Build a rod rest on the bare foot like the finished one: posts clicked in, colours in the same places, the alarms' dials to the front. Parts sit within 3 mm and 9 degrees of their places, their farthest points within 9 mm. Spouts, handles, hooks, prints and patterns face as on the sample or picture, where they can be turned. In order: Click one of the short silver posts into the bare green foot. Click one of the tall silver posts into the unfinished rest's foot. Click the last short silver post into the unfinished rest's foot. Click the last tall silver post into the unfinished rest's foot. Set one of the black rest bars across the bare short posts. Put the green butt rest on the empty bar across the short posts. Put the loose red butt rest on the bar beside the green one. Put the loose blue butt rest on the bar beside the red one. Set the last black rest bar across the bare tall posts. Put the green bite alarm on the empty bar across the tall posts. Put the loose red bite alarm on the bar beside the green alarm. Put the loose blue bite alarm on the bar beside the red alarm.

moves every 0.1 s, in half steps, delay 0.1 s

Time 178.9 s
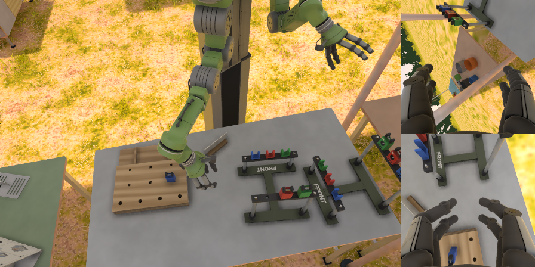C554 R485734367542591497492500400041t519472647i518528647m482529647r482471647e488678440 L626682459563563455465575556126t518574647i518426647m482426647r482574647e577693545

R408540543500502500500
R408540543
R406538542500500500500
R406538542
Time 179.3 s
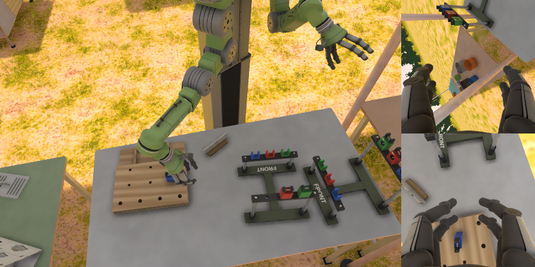C554 R466743376543590496491500400041t519472647i518528647m482529647r482471647e481682442 L626682459563563455465575556126t518574647i518426647m482426647r482574647e577693545

R408536543
R421530536499500502500
R442524527
R467516518499500502500
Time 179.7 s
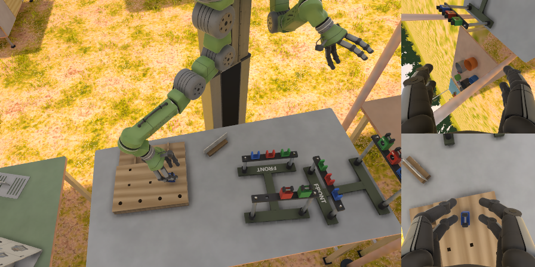C554 R446751384544590496491500400041t519472647i518528647m482529647r482471647e472684441 L626682459563563455465575556126t518574647i518426647m482426647r482574647e577693545

R486508509
hold
Re501526498
R502500501
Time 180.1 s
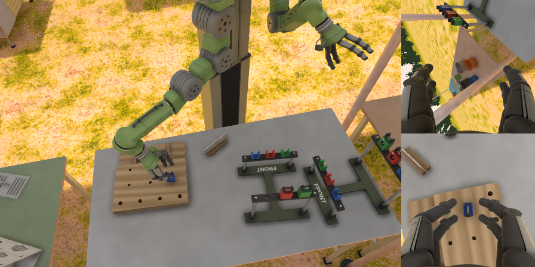C554 R442753386544590496491500400041t519472647i518528647m482529647r482471647e470685441 L626682459563563455465575556126t518574647i518426647m482426647r482574647e577693545

hold
hold
R500520503
R500542503
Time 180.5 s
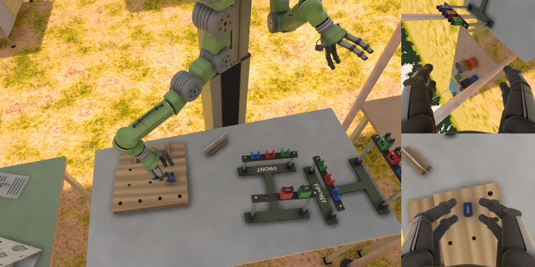C554 R442753386544590496491500400041t519472647i518528647m482529647r482471647e470686441 L626682459563563455465575556126t518574647i518426647m482426647r482574647e577693545

R503556502
R502556501500502500500
R502544501
R499526502
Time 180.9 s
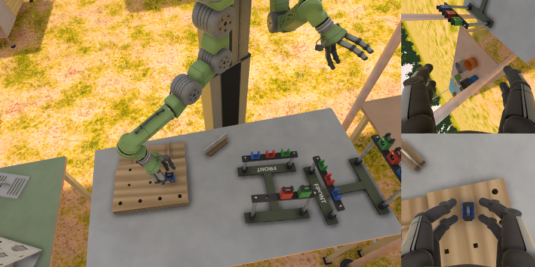C554 R442764386544590496491500400041t519472647i518528647m482529647r482471647e469690440 L626682459563563455465575556126t518574647i518426647m482426647r482574647e577693545

R500512503
hold
hold
hold
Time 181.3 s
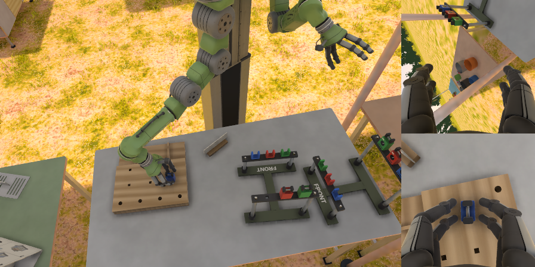C554 R442768386544590496490500400041t519472647i518528647m482529647r482471647e469692440 L626682459563563455465575556126t518574647i518426647m482426647r482574647e577693545

R502500501t500504500i500496500m500496500r500503500
R503502500502500501500t500509500i500491500m500491500r500508500
R503502500t500513500i500487500m500487500r500512500
Rt500506500i500493500m500489500r500512500
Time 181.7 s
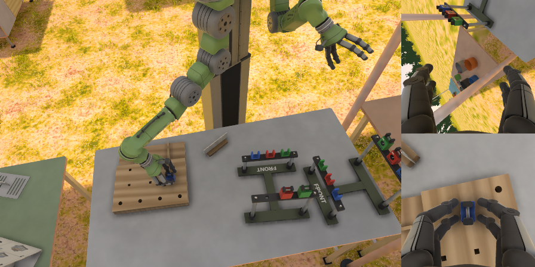C554 R442768386544590496490501400030t519477647i518523647m482524647r482475647e469692440 L626682459563563455465575556126t518574647i518426647m482426647r482574647e577693545

Rt500503500i500494500m500494500r500505500
Rt500504499i500496499m500497499
Rt500511496i500486495m500487495r500511496
Rt500518493i500477490m500477490r500521491
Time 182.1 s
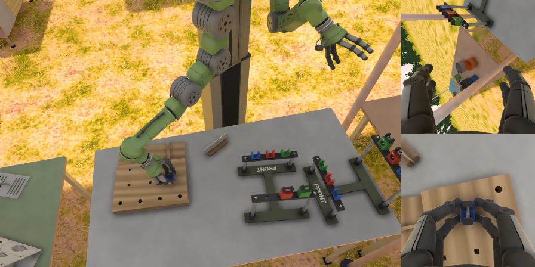C554 R442768386543590496490501400022t519481647i518519648m482519648r482480647e469692440 L626682459563563455465575556126t518574647i518426647m482426647r482574647e577693545

Rt500520491i500473487m500474487r500525488
Rt500519492i500475488m500475488r500524489
R500492503t500521490i500471486m500472486r500527487
R500470503t500524489i500467483m500467483r500531484
R503444500t500525488i500466482m500467482r500532483
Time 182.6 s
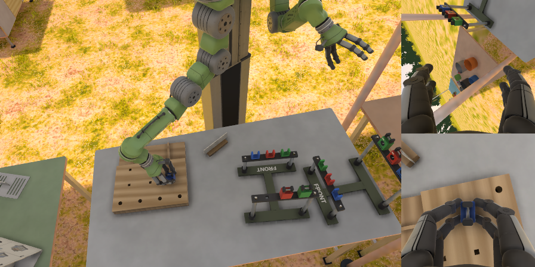C554 R442768386544590496490501400019t519482647i518518647m482517647r482482646e469692440 L626682459563563455465575556126t518574647i518426647m482426647r482574647e577693545

R514426495
R528420489
R554426478
R574434465
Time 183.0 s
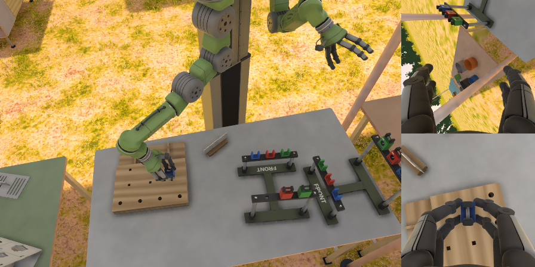C554 R445755385543590496490500400019t519483647i518517647m482517646r482482646e472686441 L626682459563563455465575556126t518574647i518426647m482426647r482574647e577693545

R586444459500498500500
R590448457500498500500
R594452458500496500500
R594456458500496500500
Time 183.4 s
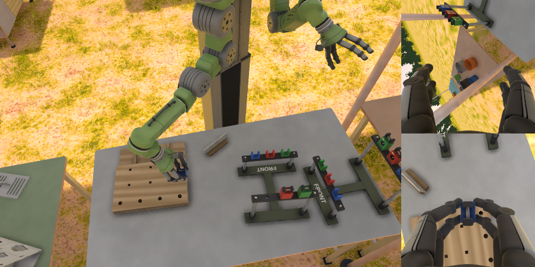C554 R461743377542591496491500400019t519483647i518517647m482517646r482482646e480681442 L626682459563563455465575556126t518574647i518426647m482426647r482574647e577693545

R596458459500496500500
R596458459500496500500
R596458459500494497500
R594456461500494497500
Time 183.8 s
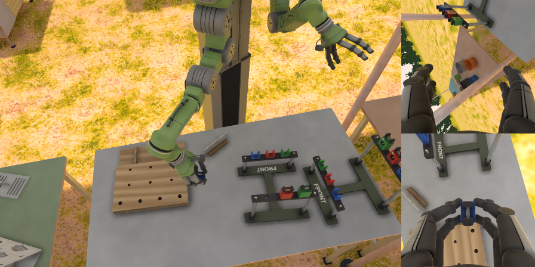C554 R481734367541591498494501400019t519483647i518517647m482517646r482482646e486677439 L626682459563563455465575556126t518574647i518426647m482426647r482574647e577693545

R593456462500494497500
R595454463498492499500
R594452465500492497500
R594448468500494497500
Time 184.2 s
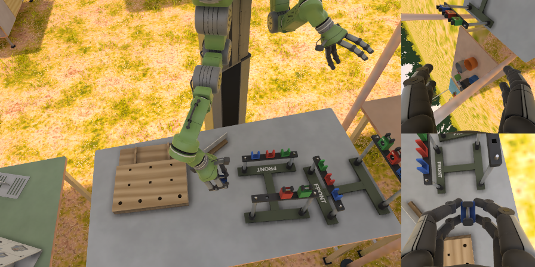C554 R501725359542591500499501400019t519483647i518517647m482517646r482482646e492672434 L626682459563563455465575556126t518574647i518426647m482426647r482574647e577693545

R593448469500494497500
R594452471500494497500
R594468465500496497500
R592486461
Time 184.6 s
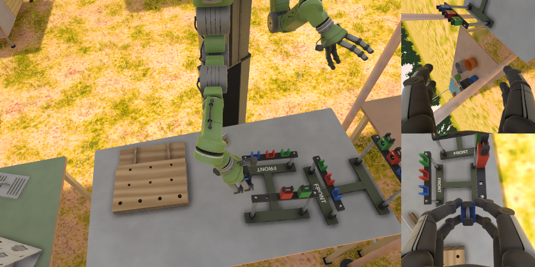C554 R521715352543590502504501400019t519483647i518517647m482517646r482482646e497666427 L627682459563563455465575556126t518574647i518426647m482426647r482574647e577693545

R571500465498498499500
R549508474
R522508487
hold
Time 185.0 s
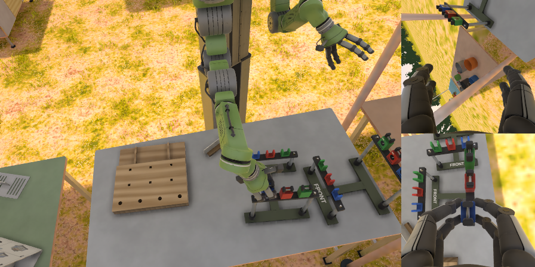C554 R537714344543590504505501400019t519483647i518517647m482517646r482482646e503664419 L627682458563563455465575556126t518574647i518426647m482426647r482574647e577693545

hold
Re500538500
R500498503
hold
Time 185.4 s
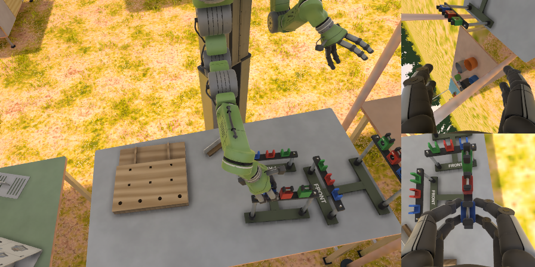C554 R537714343544590503505500400019t519483647i518517647m482517646r482482646e504665418 L626682459563563455465575556126t518574647i518426647m482426647r482574647e577693545

hold
hold
hold
hold
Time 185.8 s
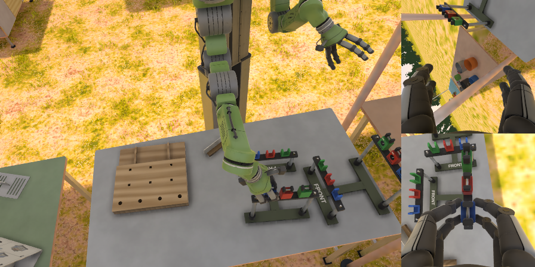C554 R538715343543590503505501400019t519483647i518517647m482517646r482482646e504666418 L627682458563563455465575556126t518574647i518426647m482426647r482574647e577693545

hold
R496502505
R495506506
R496508505e499520502 Le501498498
R500508503
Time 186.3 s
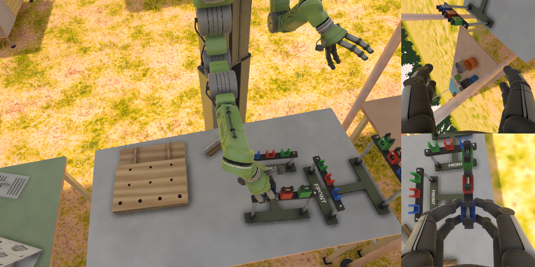C554 R537716344543590503505501400019t519483647i518517647m482517646r482482646e503666419 L627682459563563455465575556126t518574647i518426647m482426647r482574647e577693545

R500514503
R500516503
hold
R499504504
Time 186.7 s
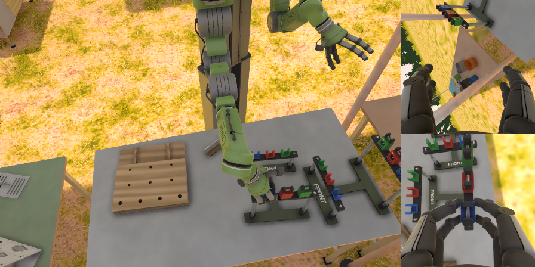C554 R537718344544590503505500400019t519483647i518517647m482517646r482482646e503670419 L627682459563563455465575556126t518574647i518426647m482426647r482574647e577692545

hold
hold
R499518504 Le498490506
R499534504
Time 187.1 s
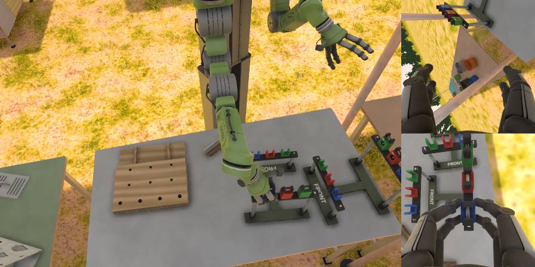C554 R537719344544590502505500400019t519483646i518517647m482517646r482482646e503670419 L627682459563563455465575556126t518574647i518426647m482426647r482574647e577692545

R499544504502500501500
R499544502503500502500
R499532504505500504500
R499532504
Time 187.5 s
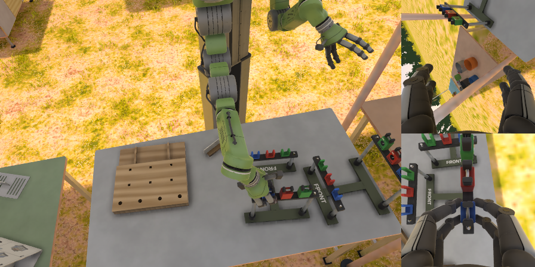C554 R537723343544590502505500400018t519483646i518517646m482517646r482482646e503672418 L627682460563563455465575555126t518574647i518426647m482426647r482574647e577691546

hold
hold
R499518504502500501500t499519492i500473488m500474488r500525489
R499506504t500507498i500490497m500491497r500509497
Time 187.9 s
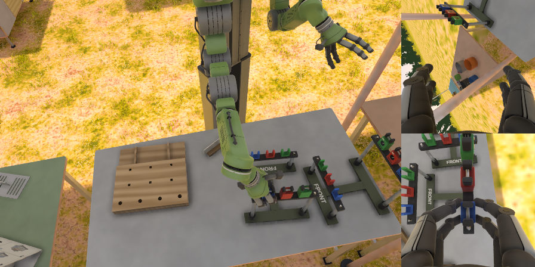C554 R537723344544590502505500400018t519483646i518518646m482517646r482483645e503671418 L627682460563563455465575555126t518574647i518426647m482426647r482574647e577691546

R499502504502500501500t500499500i500500501m500500501r500499500
R499502504t500499500i500501500m500501500r500499500
R499500504500500500500t500498500i500501500m500501500r500499500
R499496504t500498499i500502499m500502499r500499499
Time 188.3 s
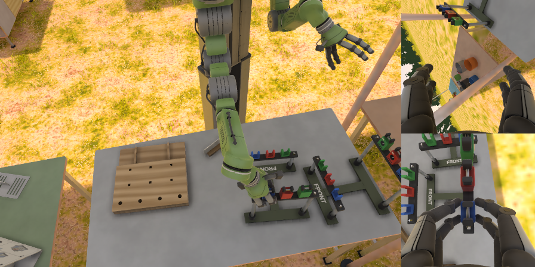C554 R537723344543590503505501400023t519481647i518520647m482520647r482480646e503672419 L627682458563563455465575556126t518574647i518426647m482426647r482574647e577691546

Rt500494500i500505500m500505500r500495500
R500496503t500491500i500510500m500509500r500491501
Ri500508500r500492501
Rt499496500i500505500m500505500
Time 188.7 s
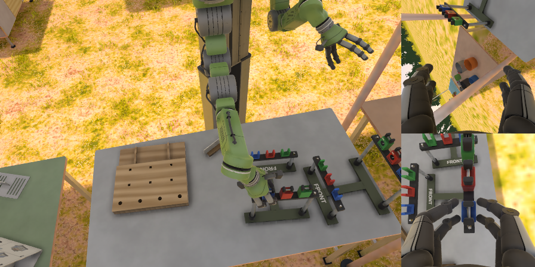C554 R537723344544590503505500400036t519474647i518526647m482526647r482475646e503671419 L627682459563563455465575556126t518574647i518426647m482426647r482574647e577691546

R500494503
R500472503t499494500i500506500m500506500r500493500
R500446503t500488500i500511500m500512500r500488500
R498422503t500485500i500514500m500514500r500485500
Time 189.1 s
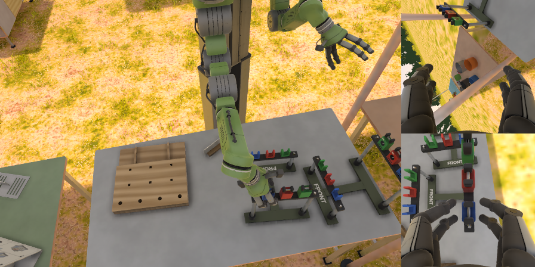C554 R537719344544590503505500400046t518469647i518531647m482531647r482469647e503670419 L627682458563563455465575556126t518574647i518426647m482426647r482574647e577691546

R495412506500500497500m500511500r500489500
R486424515499504492500t500495500
R475448524501510486500
R459468534502514477500
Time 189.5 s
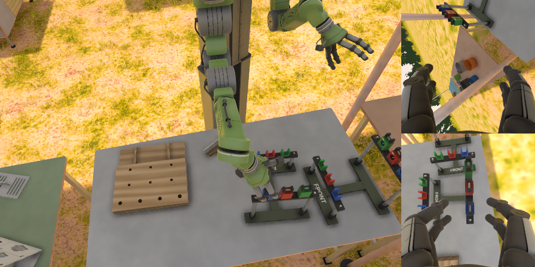C554 R535703345547588501503499400071t518456647i518543647m482543647r482457647e502662420 L627682459563563455465575556126t518574647i518426647m482426647r482574647e577691546

R452480541500516470500
R449492544498516469500
R450500543497516470500
R461504536499514474500
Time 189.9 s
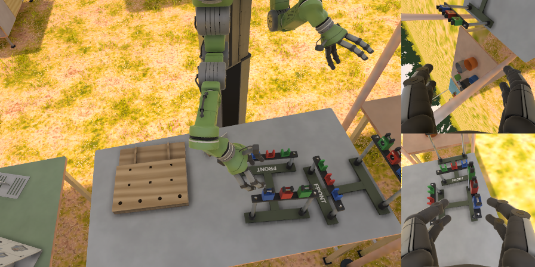C554 R526699353564577493491499400071t518456647i518543647m482543647r482456647e496666431 L626682459563563455465575556126t518574647i518426647m482426647r482574647e577691546

R474504525500510483500
R488502513500504490500
hold
hold
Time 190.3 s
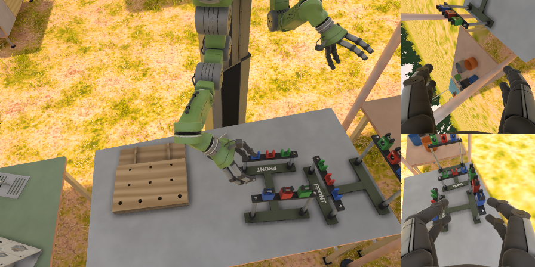C554 R521700357571569488484499401071t518456647i518543647m482543647r482456647e493673438 L627682459563563455465575556126t518574647i518426647m482426647r482574647e577691546

hold
hold
hold
R499498504
R499500504
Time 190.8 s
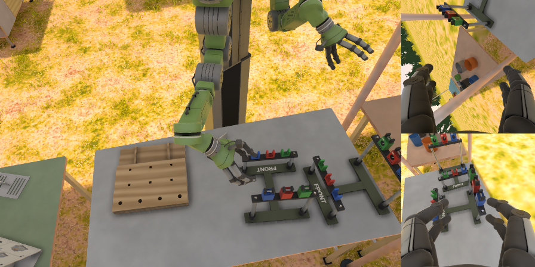C554 R521700357571569489485500401071t518456647i518543647m482543647r482456647e493673438 L627682459563563455465575556126t518574647i518426647m482426647r482574647e577691546

hold
hold
hold
hold
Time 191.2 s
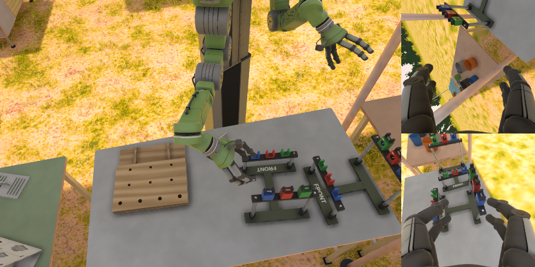C554 R521700357571569489485500401071t518456647i518543647m482543647r482456647e493673438 L627682459563563455465575556126t518574647i518426647m482426647r482574647e577691546

hold
hold
hold
hold
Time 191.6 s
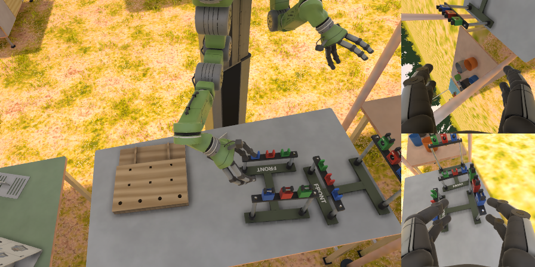C554 R521700357571569489485500401071t518456647i518543647m482543647r482456647e493673438 L627682459563563455465575556126t518574647i518426647m482426647r482574647e577691546

hold
hold
hold
hold
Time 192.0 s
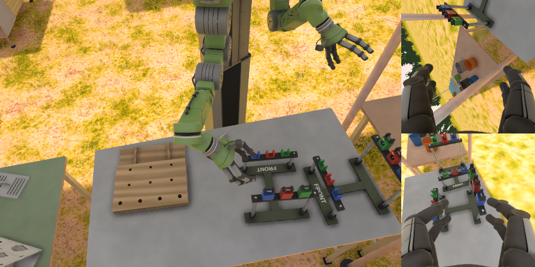C554 R521700357571569489485500401071t518456647i518543647m482543647r482456647e493673438 L627682459563563455465575556126t518574647i518426647m482426647r482574647e577691546

done
